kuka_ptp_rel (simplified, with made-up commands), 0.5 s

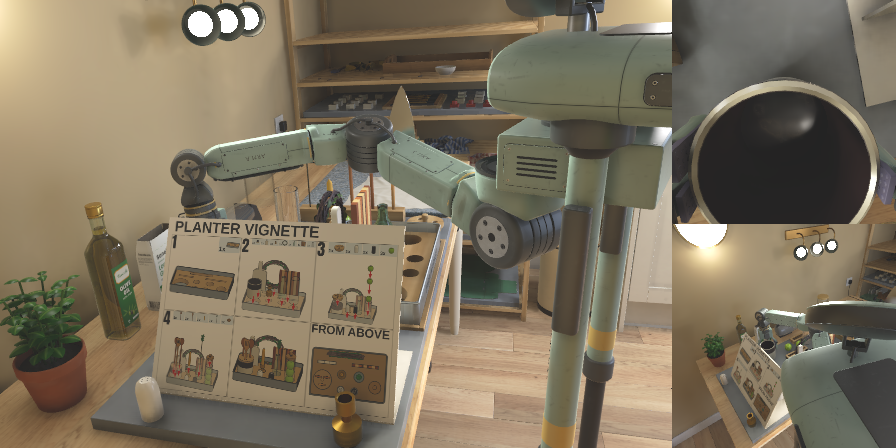R joints 22 105 -99 71 -67 92 42, 797 137 97, -14 -1 -99, -8 100 0, 98. Torso joints 617. Base. Camera -44 840 625, 56 -74 -37, -81 -58 -7

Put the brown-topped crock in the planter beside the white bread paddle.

PTP_REL {A1 0.23, A2 4.43, A3 2.81, A4 -1.41, A5 3.06, A6 4.33, A7 1.51}
GRIP(86.0)
